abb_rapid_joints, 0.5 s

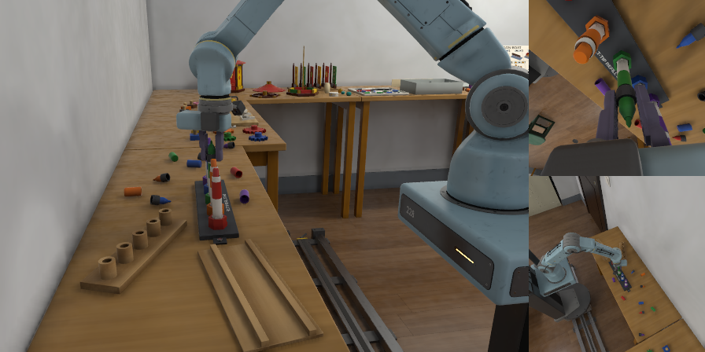R joints 36 41 19 101 -31 47 -87, 541 -207 118, 1 0 -100, 92 -39 1, 20. Torso joints 494. Base. Camera 589 703 361, -15 -94 -30, -99 16 0
MoveAbsJ [36.1,40.7,18.6,101.1,-30.8,47.5,-87.3], vmax, fine, tool0;
g_MoveTo 20.0;
Set_torso [493.8];
Set_base [0.0,0.0,0.0];

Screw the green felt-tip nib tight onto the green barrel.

MoveAbsJ [23.6,40.2,1.8,99.8,-13.5,46.3,-33.9], vmax, fine, tool0;
g_MoveTo 0.0;
Set_base [0.1,0.0,0.0];
